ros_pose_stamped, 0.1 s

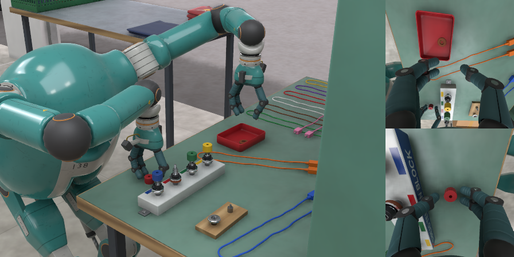R 344 27 21, 0 0 -100, -100 -2 0, 39, tips 0 -29 146, 12 27 146, -12 27 146. L 427 349 126, 0 0 -100, 100 2 0, 40, tips 0 29 145, 12 -28 146, -12 -28 146. Base. Camera 1192 -771 704, -60 68 -42, 75 66 0
right_pose: {position: {x: 0.3437, y: 0.0274, z: 0.0214}, orientation: {x: -0.714, y: 0.700, z: 0.000, w: 0.002}}
right_gripper: {position: 0.0390}
right_thumb: {thumb_x: 0.0000, thumb_y: -0.0288, thumb_z: 0.1456}
right_index: {index_x: 0.0115, index_y: 0.0274, index_z: 0.1465}
right_middle: {middle_x: -0.0115, middle_y: 0.0272, middle_z: 0.1464}
left_pose: {position: {x: 0.4269, y: 0.3491, z: 0.1261}, orientation: {x: 0.701, y: 0.713, z: 0.000, w: 0.002}}
left_gripper: {position: 0.0398}
left_thumb: {thumb_x: 0.0000, thumb_y: 0.0289, thumb_z: 0.1451}
left_index: {index_x: 0.0115, index_y: -0.0280, index_z: 0.1464}
left_middle: {middle_x: -0.0115, middle_y: -0.0281, middle_z: 0.1463}
base: {forward: 0.0000, left: 0.0000, turn_left: 0.000}

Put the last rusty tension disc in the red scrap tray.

right_pose: {position: {x: 0.3439, y: 0.0275, z: 0.0433}, orientation: {x: -0.714, y: 0.700, z: -0.001, w: 0.002}}
right_gripper: {position: 0.0393}
right_thumb: {thumb_x: 0.0000, thumb_y: -0.0289, thumb_z: 0.1456}
right_index: {index_x: 0.0115, index_y: 0.0278, index_z: 0.1464}
right_middle: {middle_x: -0.0115, middle_y: 0.0274, middle_z: 0.1463}
left_gripper: {position: 0.0399}
left_thumb: {thumb_x: 0.0000, thumb_y: 0.0286, thumb_z: 0.1450}
left_index: {index_x: 0.0115, index_y: -0.0273, index_z: 0.1463}
left_middle: {middle_x: -0.0115, middle_y: -0.0274, middle_z: 0.1462}
base: {forward: -0.0002, left: 0.0001, turn_left: 0.000}
